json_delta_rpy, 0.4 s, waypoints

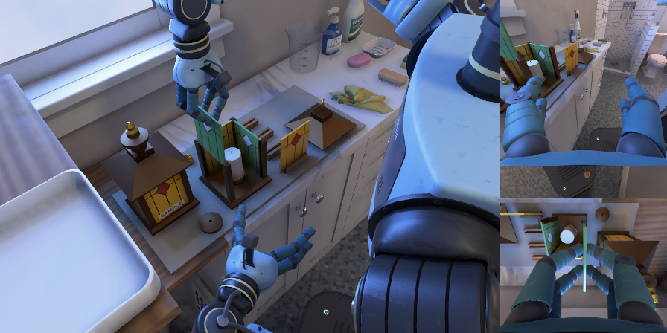R 465 -75 271, -2 2 -100, 42 91 1, 0, tips 19 -5 130, 19 9 130, -19 8 131, -19 -6 131. L 274 55 151, -1 -97 -24, -100 1 0, 112, tips 19 66 131, 19 -66 131, -19 -66 131, -19 66 131. Base. Camera 152 367 700, 30 -59 -74, -92 -40 -6

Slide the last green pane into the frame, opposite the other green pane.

{"right": {"position": {"x": 6.4, "y": -3.9, "z": -58.5}, "rotation": {"roll": 1.6, "pitch": 2.8, "yaw": 0.0}, "thumb": {"thumb_x": 0.0, "thumb_y": 14.3, "thumb_z": -7.2}, "index": {"index_x": 0.0, "index_y": -20.6, "index_z": -11.5}, "middle": {"middle_x": 0.0, "middle_y": -24.9, "middle_z": -14.0}, "ring": {"ring_x": 0.0, "ring_y": 23.1, "ring_z": -13.7}}, "left": {"position": {"x": -0.2, "y": 0.0, "z": 0.0}, "rotation": {"roll": 0.1, "pitch": 0.0, "yaw": 0.0}}, "base": {"forward": -0.1, "left": 0.1, "turn_left": 0.0}}
